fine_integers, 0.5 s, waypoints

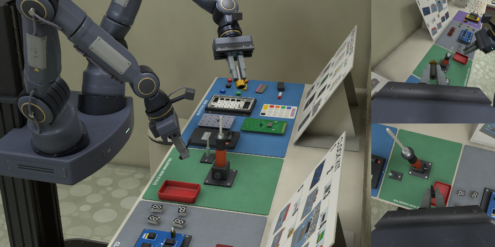R 439 -178 920, 39 17 -91, 38 -93 -1, 10. L 526 68 1045, 35 -70 -62, -89 -45 0, 14. Base. Camera 881 -1523 1675, -28 86 -43, 95 30 -2
43907,-17769,91961,-29240,-5703,-6409,1012,52634,6805,104548,21064,-13026,10248,1372,0,0,0

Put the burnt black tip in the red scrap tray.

41277,-20913,86193,-30428,-5271,-3435,0,52647,6784,104552,21055,-13025,10251,0,15,-21,0
